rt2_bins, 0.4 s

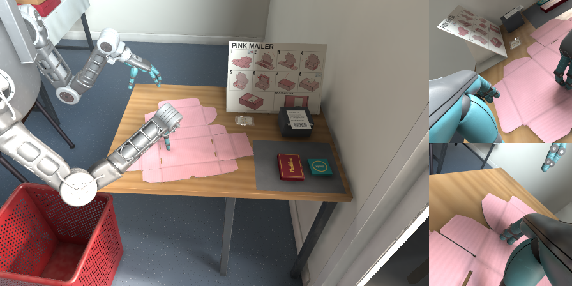R 500 -49 15, 1 2 -100, 2 100 2, 96, tips 15 -10 123, 24 106 124, 6 108 126, -10 40 67. L 434 156 137, 0 0 -100, -100 0 0, 96, tips 15 12 123, 21 -106 124, 4 -106 125, -13 -107 122. Base. Camera 489 -960 861, 16 70 -70, 98 -20 2

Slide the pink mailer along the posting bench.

0 104 130 128 128 128 128 0 128 128 128 128 128 128 128 127 128 128 128 128 128 128 128 128 128 128 0 128 128 128 128 128 128 128 128 128 128 128 128 128 128 128
